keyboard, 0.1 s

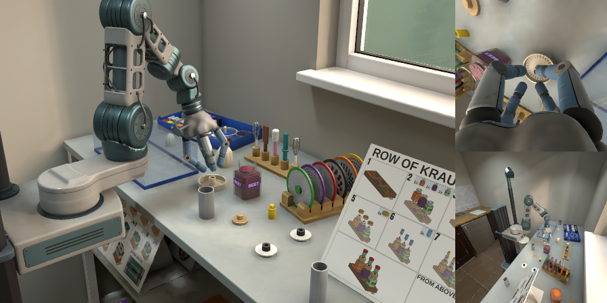R -55 629 1392, 29 94 -18, -20 25 95, 32, tips 0 -25 157, 25 0 157, 0 25 157, -25 0 157. Base. Camera 701, 0 39 92, 100 1 0

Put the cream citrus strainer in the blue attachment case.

> f1
